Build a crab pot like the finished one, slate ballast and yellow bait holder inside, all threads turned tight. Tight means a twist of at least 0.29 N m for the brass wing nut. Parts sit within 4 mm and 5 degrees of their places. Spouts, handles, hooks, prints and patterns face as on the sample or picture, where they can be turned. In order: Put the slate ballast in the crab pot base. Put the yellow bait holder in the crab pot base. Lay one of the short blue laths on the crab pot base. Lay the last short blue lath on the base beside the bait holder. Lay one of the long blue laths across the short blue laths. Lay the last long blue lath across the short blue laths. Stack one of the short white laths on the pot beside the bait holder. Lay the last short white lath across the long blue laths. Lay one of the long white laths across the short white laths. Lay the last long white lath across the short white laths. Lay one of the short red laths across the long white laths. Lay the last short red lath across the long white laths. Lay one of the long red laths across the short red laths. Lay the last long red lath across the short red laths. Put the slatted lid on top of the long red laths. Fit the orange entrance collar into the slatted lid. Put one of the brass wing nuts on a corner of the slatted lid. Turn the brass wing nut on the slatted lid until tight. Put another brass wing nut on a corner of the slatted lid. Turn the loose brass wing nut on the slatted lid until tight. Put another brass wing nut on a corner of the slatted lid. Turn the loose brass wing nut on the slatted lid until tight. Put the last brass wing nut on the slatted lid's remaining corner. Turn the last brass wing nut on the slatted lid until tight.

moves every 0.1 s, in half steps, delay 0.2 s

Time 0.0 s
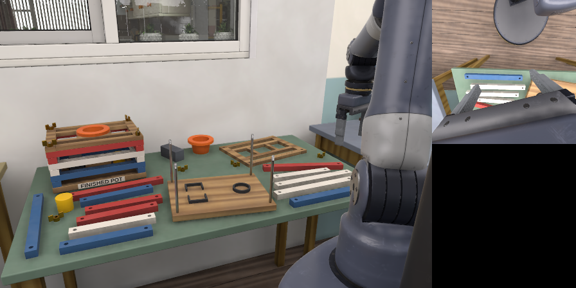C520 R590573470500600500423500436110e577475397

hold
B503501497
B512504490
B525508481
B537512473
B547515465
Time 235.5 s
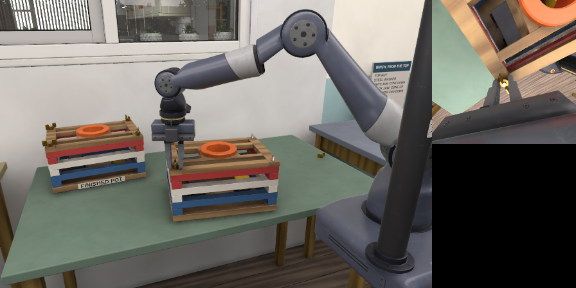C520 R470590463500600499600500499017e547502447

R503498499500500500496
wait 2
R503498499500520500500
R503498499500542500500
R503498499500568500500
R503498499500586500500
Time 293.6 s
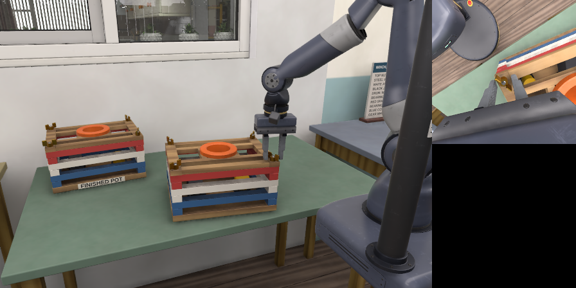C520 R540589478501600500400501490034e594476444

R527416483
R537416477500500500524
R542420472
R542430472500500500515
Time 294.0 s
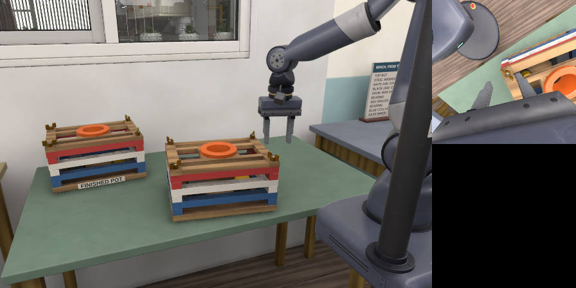C520 R542577477500600500400500490053e604474437

R534448479
R523468487
R512486495
hold
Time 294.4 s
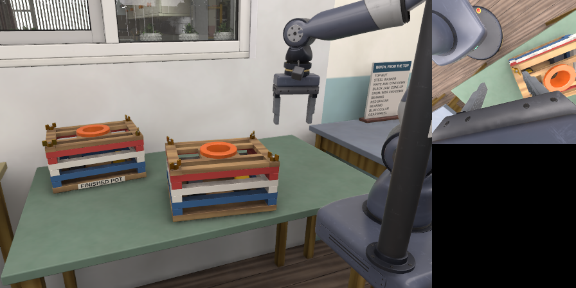C520 R551560470500600501400500490080e618474428

hold
R500500500
hold
hold
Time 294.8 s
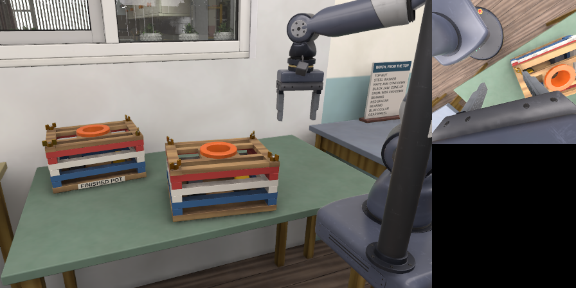C520 R553558470500600500400500490080e620474427

hold
hold
hold
hold
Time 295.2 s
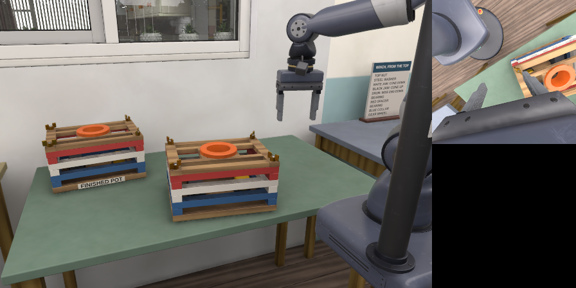C520 R553558470500600500400500490080e620474427

hold
hold
hold
hold
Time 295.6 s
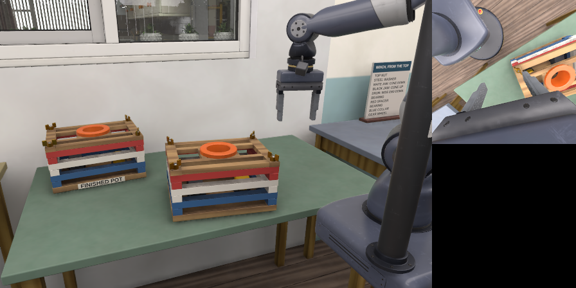C520 R553558470500600500400500490080e620474427

done
